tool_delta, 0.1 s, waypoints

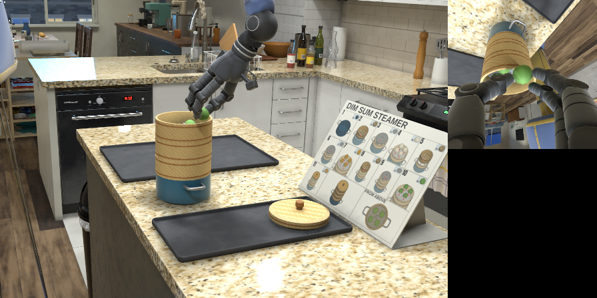R -45 307 1365, -52 83 22, -61 -17 -78, 29, tips 0 -27 176, 15 27 178, -15 23 178. Base. Camera 583, 1 29 96, 100 -3 0

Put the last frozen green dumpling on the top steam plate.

R408489535494493490485t500501500i500496499m500501501 B500500500
